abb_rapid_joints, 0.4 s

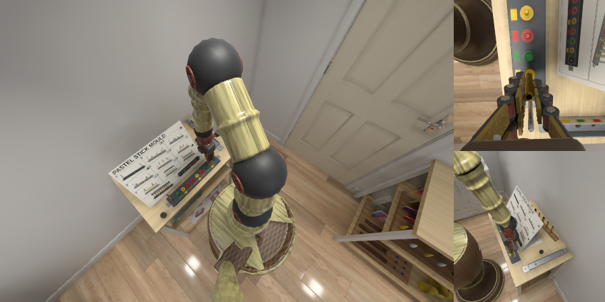R joints 19 7 40 115 2 18 -112, 403 -128 895, 1 1 -100, 100 1 1, 11. Torso joints 280. Base. Camera 21 140 1755, 34 -38 -86, -75 -67 0
MoveAbsJ [19.5,7.2,40.1,114.5,2.0,17.8,-111.8], vmax, fine, tool0;
g_MoveTo 10.9;
Set_torso [279.9];
Set_base [0.0,0.0,0.0];

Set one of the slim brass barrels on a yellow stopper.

MoveAbsJ [19.4,7.9,40.5,114.1,1.7,17.1,-111.5], vmax, fine, tool0;
g_MoveTo 0.0;
